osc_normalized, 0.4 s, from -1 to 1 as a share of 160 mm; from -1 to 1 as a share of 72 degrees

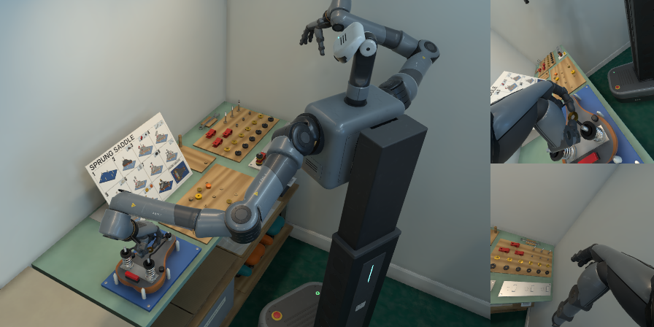R 550 -253 501, 0 0 -100, 100 0 0, 96, tips 17 -13 122, 29 106 123, 6 107 125, -18 107 121. L 181 646 164, -1 0 -100, -51 86 0, 6, tips 17 -30 107, 25 -60 108, 6 -44 68, -13 -41 60. Base. Camera -789 953 1287, 65 -44 -62, -54 -84 3

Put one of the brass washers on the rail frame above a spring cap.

[0.000, 0.000, 0.000, 0.000, 0.000, 0.000, -1.00, 0.000, 0.000, 0.000, 0.000, 0.000, 0.000, 0.000, 0.000, 0.000, 0.000, 0.000, 0.000, -0.040, 0.060, -0.074, 0.001, -0.002, -0.011, 1.00, 0.000, 0.000, 0.000, 0.000, 0.000, 0.000, 0.000, 0.000, 0.000, 0.000, 0.000, 0.000, 0.000, 0.000, 0.000]
